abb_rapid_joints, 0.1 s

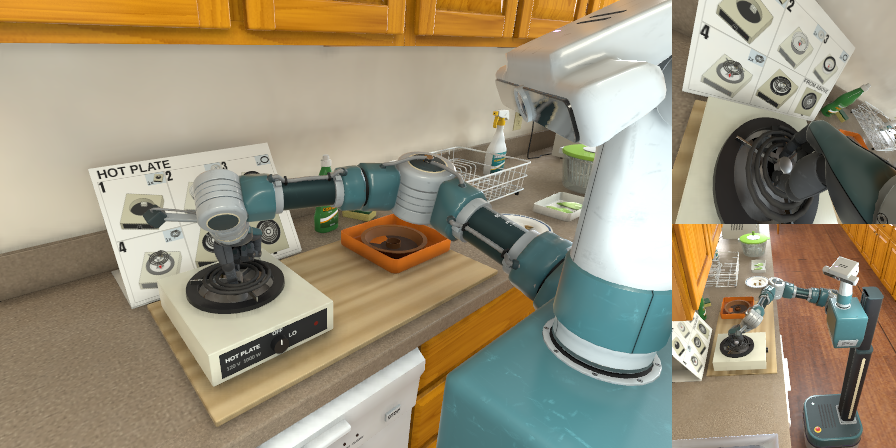R joints 104 6 -93 78 66 -100 100, 610 68 101, 1 -3 -100, 85 -53 3, 7, tips 15 32 124, 16 63 125, 7 45 62, -10 43 56, -22 41 51. Torso joints 619. Base. Camera -20 322 493, 72 -57 -40, -62 -79 0
MoveAbsJ [103.6,5.9,-93.5,78.2,65.9,-100.2,99.9], vmax, fine, tool0;
g_MoveTo 6.9;
Set_thumb [15.2,32.1,123.6];
Set_index [16.0,63.0,124.7];
Set_middle [6.9,45.0,62.3];
Set_ring [-10.3,42.8,55.8];
Set_little [-21.7,41.4,50.6];
Set_torso [619.2];
Set_base [0.0,0.0,0.0];

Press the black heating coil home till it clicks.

MoveAbsJ [103.9,6.1,-93.2,78.3,66.0,-100.5,99.6], vmax, fine, tool0;
g_MoveTo 0.0;
Set_thumb [20.1,68.3,105.5];
Set_index [22.2,27.7,106.4];
Set_middle [6.9,45.0,62.2];
Set_ring [-10.4,43.0,55.6];
Set_little [-21.3,41.4,50.5];
